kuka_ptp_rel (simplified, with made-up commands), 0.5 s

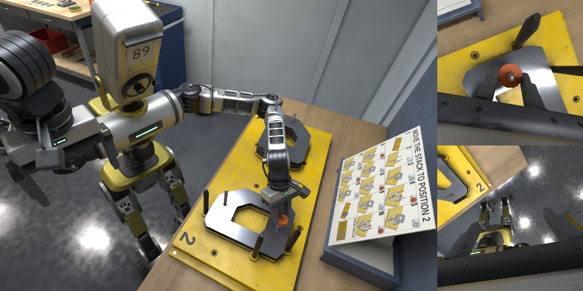R joints -13 147 50 81 146 -114 37, 332 -229 466, 0 0 -100, 0 -100 0, 110. L joints 85 48 -83 99 -107 74 38, 542 199 105, 39 -10 -91, -25 -97 0, 38. Torso joints 421. Base. Camera 675 -241 814, -50 50 -70, 68 73 4

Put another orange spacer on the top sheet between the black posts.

R: PTP_REL {A1 0.01, A2 0.03, A3 0.01, A4 -0.07, A5 0.02, A6 -0.05, A7 -0.02}
L: PTP_REL {A1 -3.51, A2 -0.15, A3 -3.85, A4 -0.78, A5 -3.58, A6 -5.98, A7 0.79}
L: GRIP(51.7)
